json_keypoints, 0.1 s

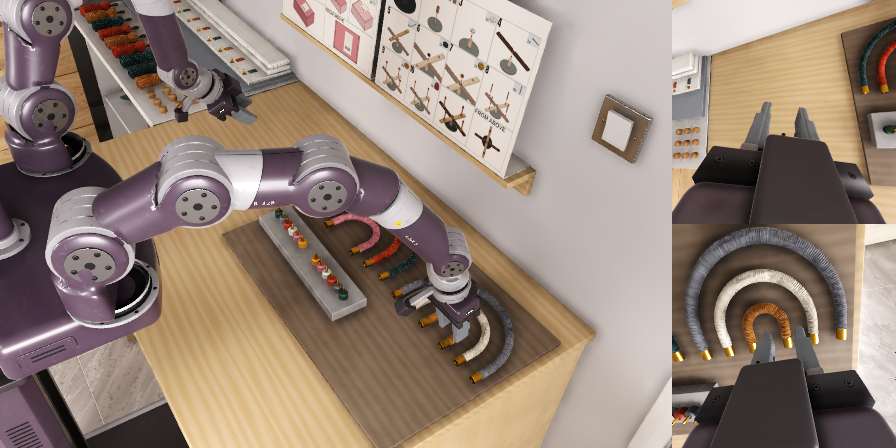R 590 -347 56, 21 0 -98, 4 -100 0, 31. L 483 299 203, 67 18 -72, -18 -90 -39, 36. Base. Camera 36 -864 973, 37 64 -67, 86 -50 0
{"right": {"points": [564.7, -347.9, 173.5, 589.2, -321.8, 56.2, 591.2, -372.8, 56.4]}, "left": {"points": [401.7, 277.6, 289.0, 477.5, 273.7, 191.9, 487.7, 323.9, 213.9]}, "base": [0.0, 0.0, 0.000]}

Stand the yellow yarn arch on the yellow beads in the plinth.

{"right": {"points": [564.5, -349.8, 154.5, 588.9, -323.7, 37.1, 590.9, -374.7, 37.3]}, "left": {"points": [401.8, 277.5, 288.9, 477.6, 273.6, 191.9, 487.8, 323.8, 213.8]}, "base": [0.1, 0.1, 0.000]}
